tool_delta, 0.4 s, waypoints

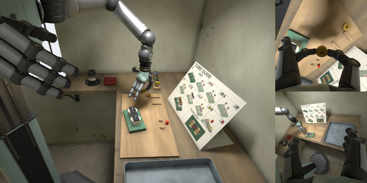R -144 123 290, 66 61 45, 44 17 -88, 126, tips 0 -75 145, 23 74 147, 0 74 147, -23 74 147. L 52 577 849, 1 100 0, 76 0 65, 24, tips 0 23 129, 23 -87 142, 0 -18 130, -23 -84 143. Base. Camera 695, 1 56 83, 100 -3 0

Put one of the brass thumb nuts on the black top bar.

R500501500 L472414503500500480485t500495498i500498499m500508497r500503502 B500500500
